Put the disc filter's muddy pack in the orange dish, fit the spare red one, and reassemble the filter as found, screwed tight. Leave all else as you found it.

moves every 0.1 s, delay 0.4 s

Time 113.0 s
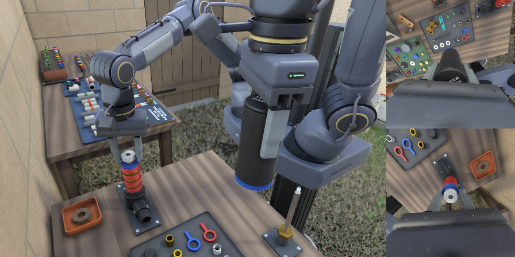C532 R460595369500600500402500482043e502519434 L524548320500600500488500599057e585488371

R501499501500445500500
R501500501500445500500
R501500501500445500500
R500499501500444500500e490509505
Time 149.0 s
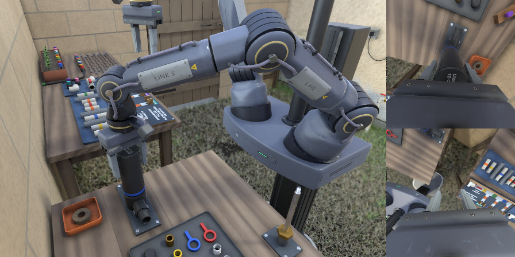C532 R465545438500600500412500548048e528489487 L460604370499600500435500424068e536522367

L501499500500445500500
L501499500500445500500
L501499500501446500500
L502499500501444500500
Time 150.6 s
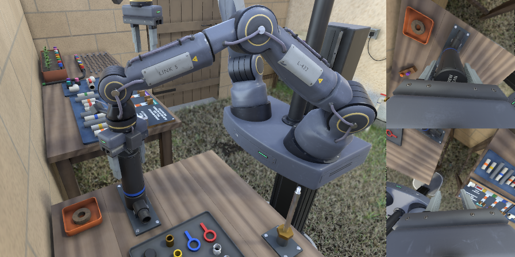C532 R465545438500600500412500548048e528489487 L460604370500600501553500585068e533521387

L501499500
L501499500500499500500
L502500499500500500460
L502499499500500500460
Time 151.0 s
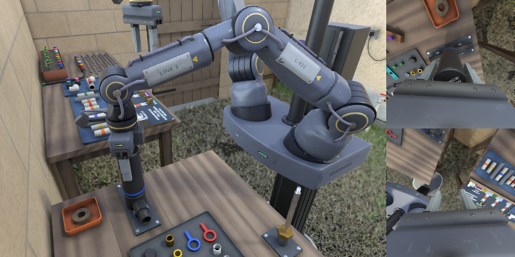C532 R465545438500600500412500548048e528489487 L460604370500600500491500600068e532522392

L501499500500500500460
L501499500
L501499501500501500460
L501499501500501500490
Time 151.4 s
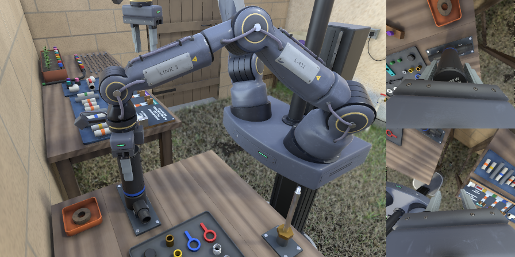C532 R465545438500600500412500548048e528489487 L460604370500600500487500599068e532522392

L501499501500500500490
L501499501500500500490
hold
hold
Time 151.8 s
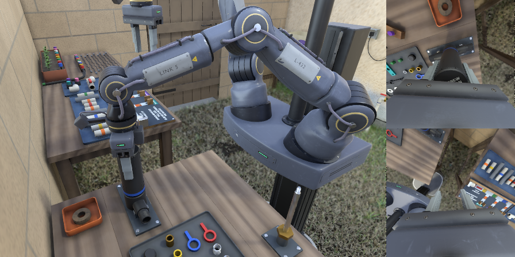C532 R465545438500600500412500548048e528489487 L460604370500600500488500599058e532522392

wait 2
L501500501500518500500
L501500501500537500500
L501500501500548500500
L501500501500553501500
L501500500500555501500
L501500500500557501500
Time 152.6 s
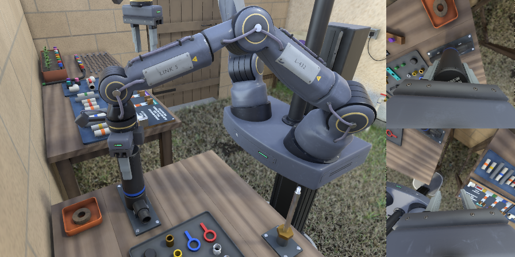C532 R465545438500600500412500548048e528489487 L460604370500600500506500600058e532522391

L501500500500555501500
L501500500500555501500
L500500500500554501500
L500500500500555501500
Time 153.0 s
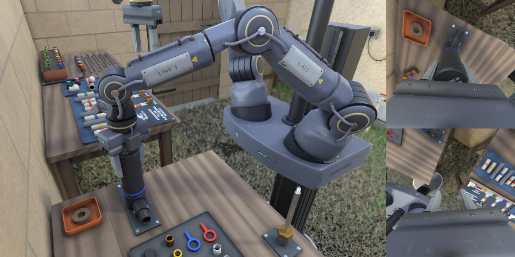C532 R465545438500600500412500548048e528489487 L460604370500600500575500567058e533521387

L500500500500556501500
L500500500500555501500
L499500500500556501500
L499500500500556501500
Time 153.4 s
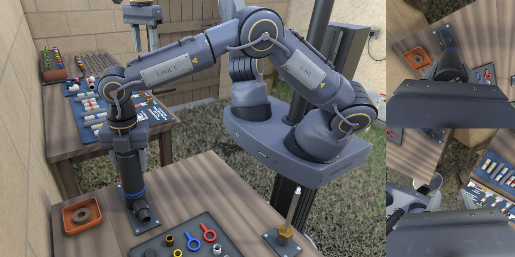C532 R465545438500600500412500548048e528489487 L460604370500600500600500490058e534520381

L499499500501557501500
L499499500501556501500
L499499500501555501500
L499499501501556501500
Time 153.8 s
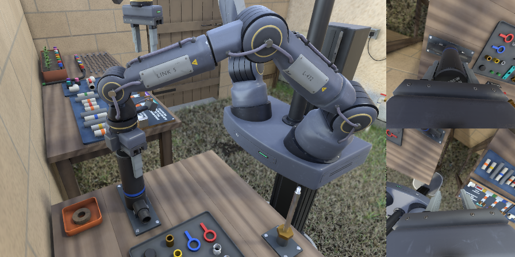C532 R466545438500600500412500548048e528489487 L461604370501600500561499421058e535520376

L499499501501556501500
L499499501501554501500
L499499502501554501500
L499499502501555501500
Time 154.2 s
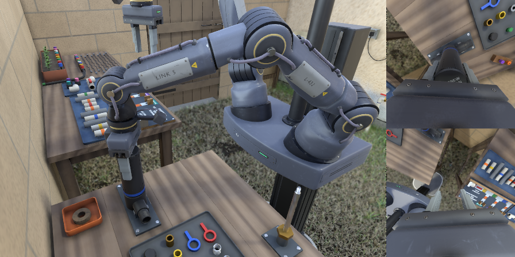C532 R465545438500600500412500548048e528489487 L461604370500600499482500402058e535521371

L499499502501556501500
L499499502501556500500
L500499502501555500500
L500499502501555500500
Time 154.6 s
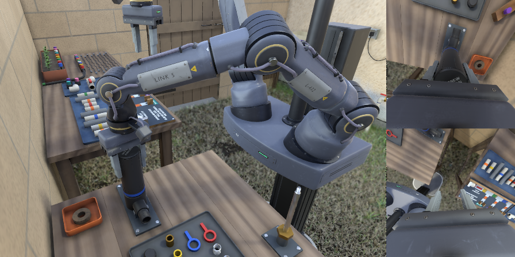C532 R465545438500600500412500548048e528489487 L460605370500600499416500445058e536523366

L500499502500555500500
L500499502500555500500
L501499502500555500500
L501499502500555500500
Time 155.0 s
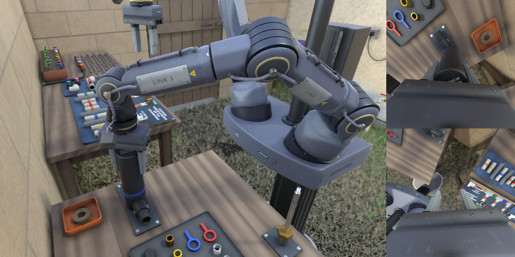C532 R465545438500600500412500548048e528489487 L460605370500600500403500525058e536525362

L501499502500548500500
L501499501500540500510
L501499501500523500500
L501499501500508500500
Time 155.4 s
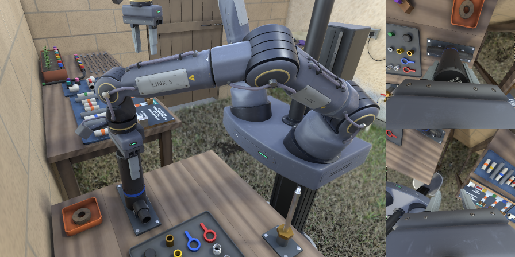C532 R465545438500600500412500548048e528489487 L460605370500600500452500588058e536528358

hold
L501499501500500500500
hold
L502500500500497500500
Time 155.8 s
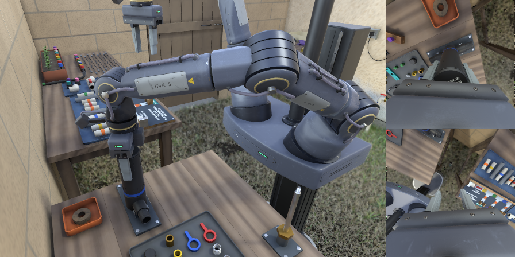C532 R465545438500600500412500548048e528489487 L460605370500600500498500600058e536529356

L502500499500482500500
L501499499500464500500
L501499500500453500500
L501499500500447500500
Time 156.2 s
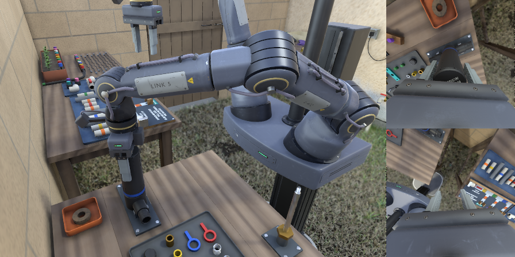C532 R465545438500600500412500548048e528489487 L460605370500600500498500600068e536530356

L502499500500445500500
L501499500500444500500
L501499500500446500500
L501499500500445500500
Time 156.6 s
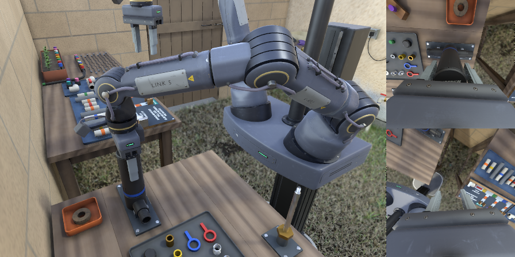C532 R465545438500600500412500548048e528489487 L460605370500600500446500584068e536528358

L502499500500444500500
L502499500500445500500
L501499500500444500500
L501499500501444500500
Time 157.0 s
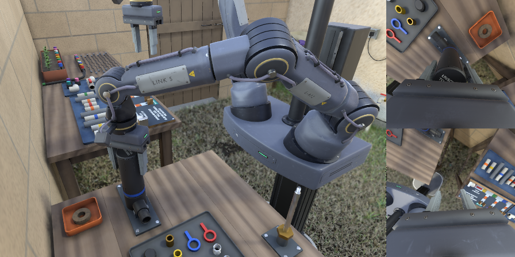C532 R465545438500600500412500548048e528489487 L460605370500600500402500518068e536526362

L501500500501446500500
L501499500500444500500
L502499500500445500500
L502499500500446500500
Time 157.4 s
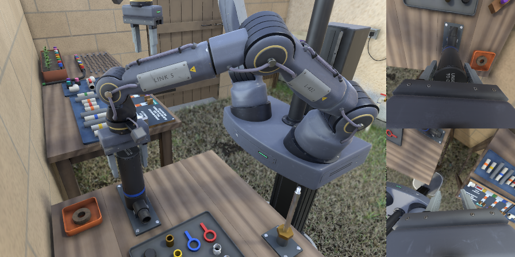C532 R465545438500600500412500548048e528489487 L460605370500600500420500439068e535523366

L502500500500445500500
L501500500501445500500
L501499500501445500500
L501499500500445500500
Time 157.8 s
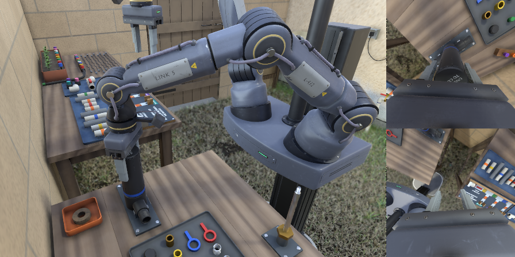C532 R465545438500600500412500548048e528489487 L460605370499600500491500400068e535521371

L501499500500444500500
L501499500501444500500
L501499500501445500500
L502500500500445499500
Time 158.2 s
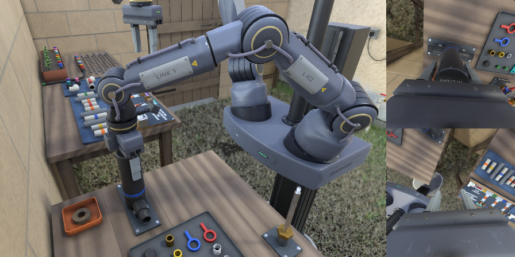C532 R465545438500600500412500548048e528489487 L460605370500600500566500425068e535521375

L502500500500445499500
L501499500500444500500
L501499500500445500500
L502499500500445500500
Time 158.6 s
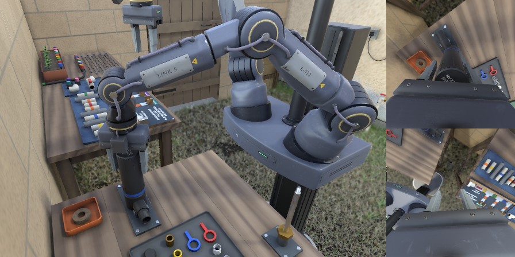C532 R465545438500600500412500548048e528489487 L460605370500600500600500498068e534520381

L502499500500445500500
L501499500500445500500
L501500499500452500500
L501500499500460500500
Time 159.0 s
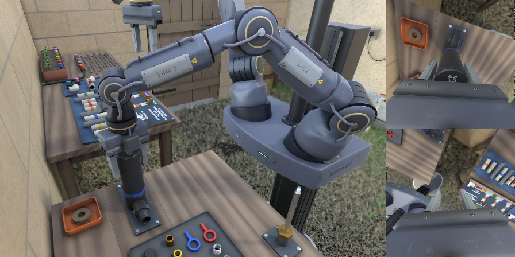C532 R465545438500600500412500548048e528489487 L460605370500600500570500572068e533521386

L502499500500476500500
hold
hold
L501499499500500501460
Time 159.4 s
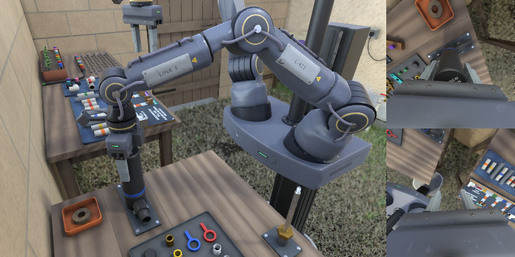C532 R465545438500600500412500548048e528489487 L460605370500600500502500600068e532522391

L501500499500500500460
L501499500500501500460
hold
L502499500500500500460
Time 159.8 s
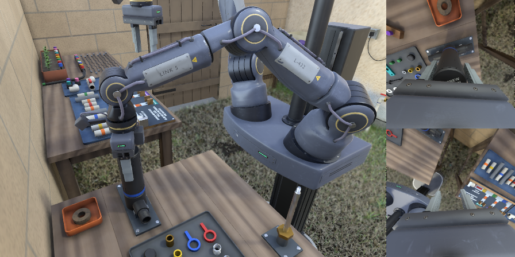C532 R465545438500600500412500548048e528489487 L460605370500600500487500599068e532522392

L502499501500500500490
L502499501500500500490
L502499501500500500490
hold
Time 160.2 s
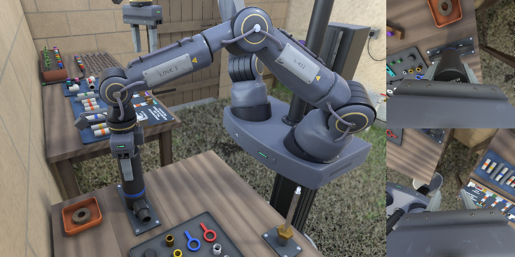C532 R465545438500600500412500548048e528489487 L460605370500600500488500599058e532522392

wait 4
L502499501500518500500
L502499501500537500500
L502500501500549500500
L502500501500554500500
L502500500500556500500
L501500500500555501500
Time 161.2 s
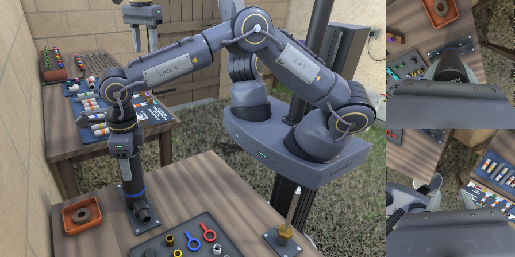C532 R465545438500600500412500548048e528489487 L460605370500600500505500600057e532522392

L501499500500555501500
L501499499500556501500
L501499499500555501500
L500499499500555501500
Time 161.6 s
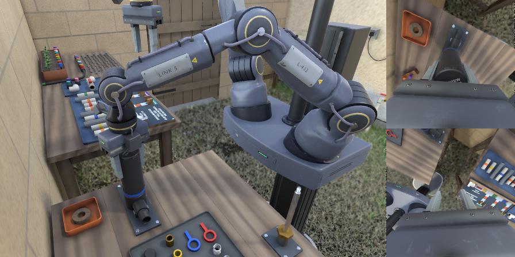C532 R465545438500600500412500548048e528489487 L460605370500600500574500567057e533521387

L500499499500556501500
L499499499500555501500
L499499499500555501500
L499499499500556501500
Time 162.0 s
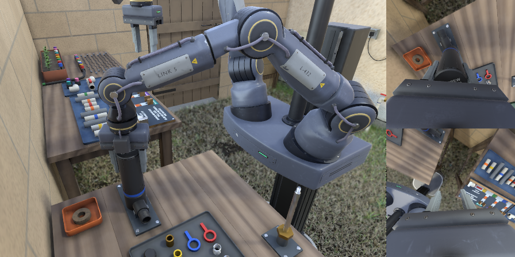C532 R465545438500600500412500548048e528489487 L460605370500600500600500490057e534520381

L499499500500555501500
L498499500500555501500
L498499500501556501500
L498499501501555501500
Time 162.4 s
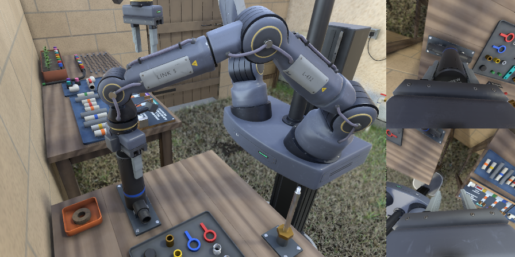C532 R466545438500600500412500548048e528489487 L461605370501600500560499420057e534521376

L498499501501555501500
L498499501501555501500
L498499502501556501500
L499499502501556501500
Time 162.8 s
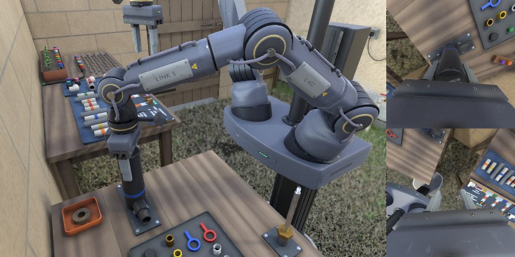C532 R466545438500600500412500548048e528489487 L461605370500600500483500402057e535522371

L499499502501555501500
L499499503501556501500
L499499503501556501500
L500499503501556500500
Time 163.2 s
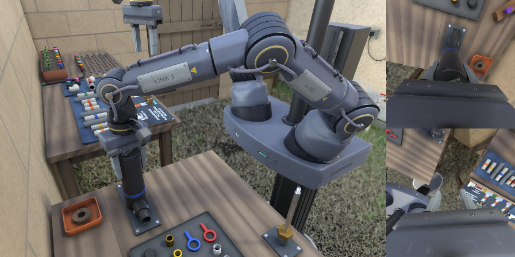C532 R465545438500600500412500548048e528489487 L461605370500600499416500445057e535523366

L500499503501556500500
L500499503500556500500
L501499502500556500500
L501499502500554500500
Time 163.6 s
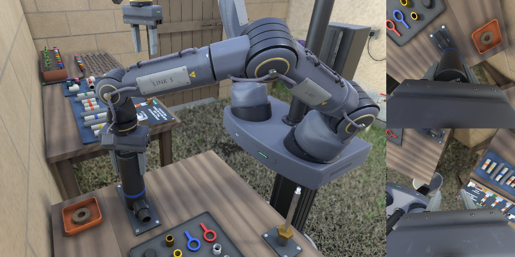C532 R465545438500600500412500548048e528489487 L460605370500600500403500525057e536525362

L501499502500549500500
L501499502500541500500
L501499501500525501500
L501499501501512500500
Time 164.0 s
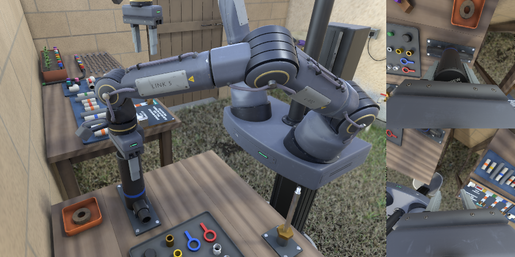C532 R465545438500600500412500548048e528489487 L460606370500600500452500588057e536528358

hold
hold
L501499501500502501518
hold
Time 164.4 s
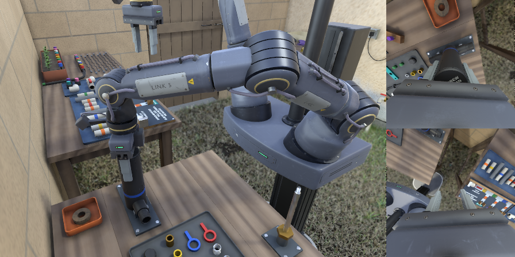C532 R465545438500600500412500548048e528489487 L460606370499600500496500600057e536530356

hold
hold
hold
hold
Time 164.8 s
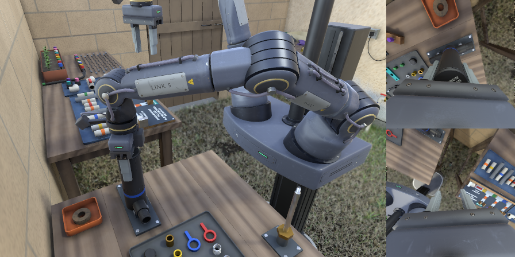C532 R465545438500600500412500548048e528489487 L460606370500600500497500600057e536530356

L502498499500500500515
L502492500
L501483500
L501469500
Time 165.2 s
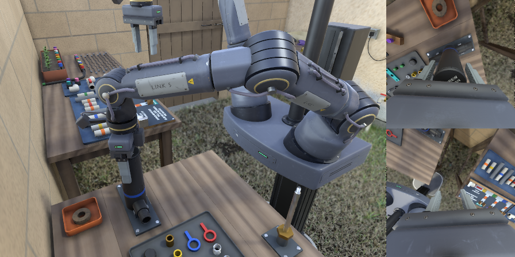C532 R465545438500600500412500548048e528489487 L460605370500600500498500600075e536530356

L502457500
L506452499
L512452497
L522456494
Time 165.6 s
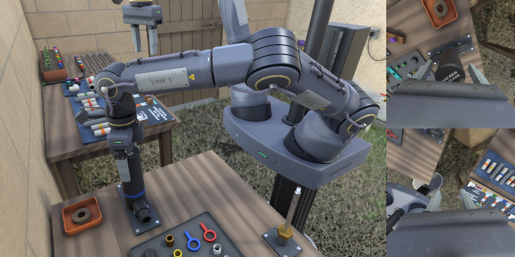C532 R465545438500600500412500548048e528489487 L460600370500600500498500600090e536528356

L531462491
L537467489
L537471490
L528479492
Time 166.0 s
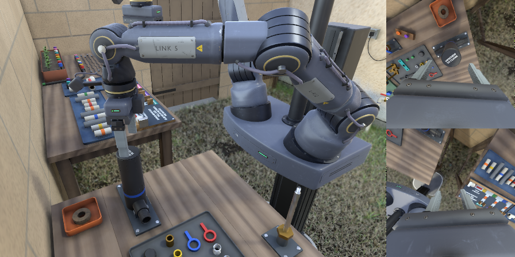C532 R465545438500600500412500548048e528489487 L463580369499600500498500600090e540521358

L519486495
L509494498
hold
L501499500
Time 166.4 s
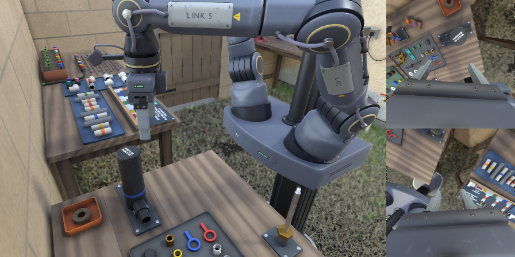C532 R466545438500600500412500548048e528489487 L477567365499600500498500600090e554510353

hold
hold
hold
L501500501
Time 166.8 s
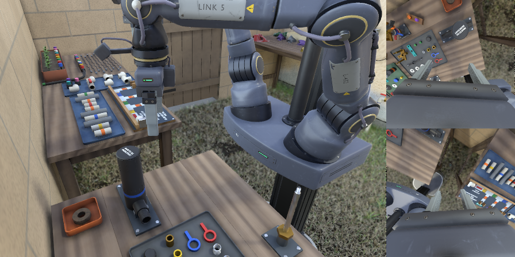C532 R465545438500600500412500548048e528489487 L481565364500600500498500600090e559507352

L500500501
hold
hold
hold
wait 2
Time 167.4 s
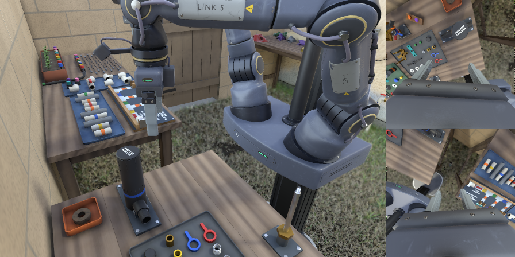C532 R465545438500600500412500548048e528489487 L480565364500600500498500600090e558507352

hold
hold
hold
hold
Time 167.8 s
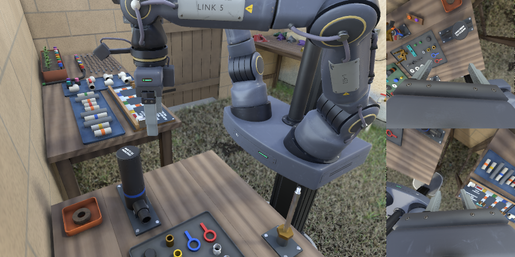C532 R465545438500600500412500548048e528489487 L480565364500600500498500600090e558507352

hold
hold
hold
hold
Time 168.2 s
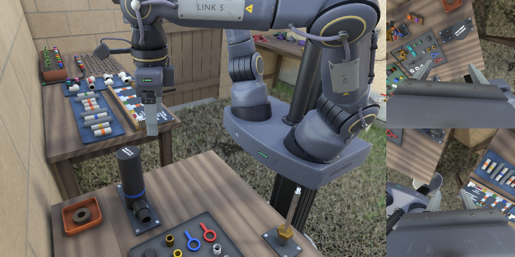C532 R465545438500600500412500548048e528489487 L480565364500600500498500600090e558507352

done
